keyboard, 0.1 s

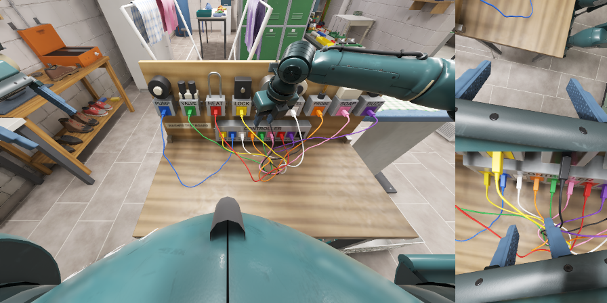R 118 310 407, -10 94 32, 95 -1 32, 38. L -402 220 273, 44 90 0, 0 0 -100, 110. Base. Head 0 49. Camera 544, 0 75 66, 100 0 0

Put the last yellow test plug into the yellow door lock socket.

R> d15 r4 s7 q4 z36
